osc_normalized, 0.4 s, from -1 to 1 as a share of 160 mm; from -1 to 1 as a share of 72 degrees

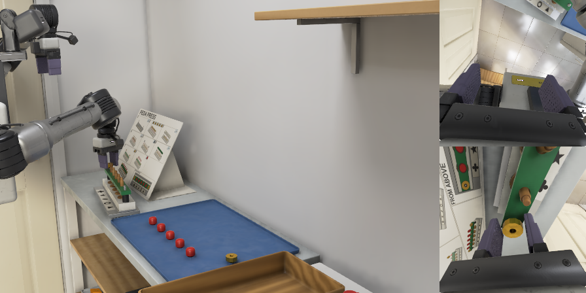R 521 203 103, 0 0 -100, -98 -21 0, 36. L 309 140 468, 0 0 -100, 0 -100 0, 94. Base. Camera -292 -1592 596, 58 78 -22, 80 -60 -3

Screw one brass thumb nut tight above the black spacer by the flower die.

[0.000, 0.001, 0.003, 0.000, -0.001, 0.655, 0.22, 0.000, 0.000, 0.000, 0.000, 0.000, 0.000, -1.00, 0.000, 0.000, 0.000]
